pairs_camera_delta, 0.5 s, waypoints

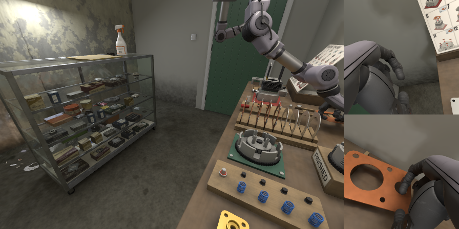R 695 29 628, 6 85 53, 83 25 -50, 14, tips 14 25 109, 22 64 110, 5 44 66, -12 41 58, -27 39 53. L 792 -590 1201, -1 89 46, -100 -5 7, 10, tips 16 -29 108, 22 -64 110, 5 -44 74, -11 -40 66, -27 -38 59. Base. Camera 1143, 1 -89 -46

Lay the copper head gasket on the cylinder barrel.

R: position x=-33 y=-70 z=-8 rotation rx=-1.8 ry=-28.7 rz=-0.5 grip=-14 thumb thumb_x=+2 thumb_y=+8 thumb_z=-3 index index_x=-1 index_y=-9 index_z=-5 middle middle_x=+0 middle_y=+0 middle_z=+0 ring ring_x=+0 ring_y=+0 ring_z=+0 little little_x=+0 little_y=+0 little_z=+1 | L: position x=+0 y=+0 z=+0 grip=+1 thumb thumb_x=+0 thumb_y=+1 thumb_z=+0 index index_x=+0 index_y=+1 index_z=-1 middle middle_x=+0 middle_y=+0 middle_z=+0 ring ring_x=+0 ring_y=+0 ring_z=-1 little little_x=+0 little_y=+0 little_z=+0
